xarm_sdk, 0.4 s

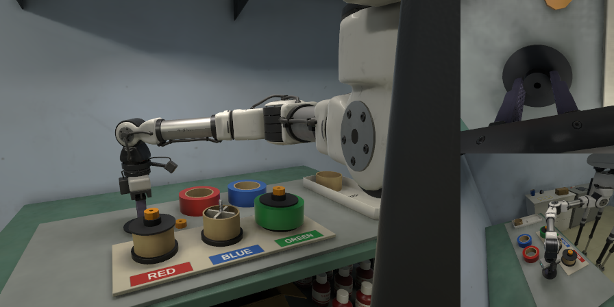R 815 162 831, 1 0 -100, -100 7 -1, 35. Base. Camera 87 255 1140, 88 -42 -21, -44 -90 -4
arm.set_servo_cartesian([814.7, 161.8, 831.3, -179.5, 0.0, -93.9])
arm.set_gripper_position(268)
base.move(0.0, 0.0, 0.0)

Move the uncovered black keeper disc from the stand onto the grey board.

arm.set_servo_cartesian([814.7, 161.8, 827.7, -179.5, 0.0, -93.9])
arm.set_gripper_position(384)
base.move(0.0, 0.3, 0.0)
